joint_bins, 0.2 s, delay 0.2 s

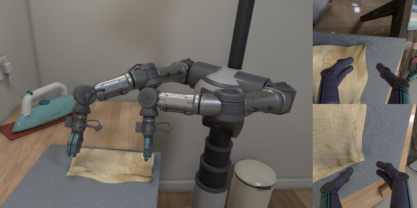R joints 101 -5 -51 31 -110 64 119, 540 -211 926, 39 17 -91, 73 55 41, 36, tips 0 -24 96, 8 23 97, -8 23 97. L joints 97 -12 82 58 78 93 106, 407 -43 926, 32 25 -91, 73 55 41, 36, tips 0 24 96, 8 -23 97, -8 -23 97. Torso joints 286. Camera 870 363 1386, -70 -57 -42, -65 76 5

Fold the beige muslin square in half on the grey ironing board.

128 128 128 128 128 128 128 113 128 128 128 128 128 128 128 128 128 128 128 128 128 128 128 128 112 128 128 128 128 128 128 128 128 128 128
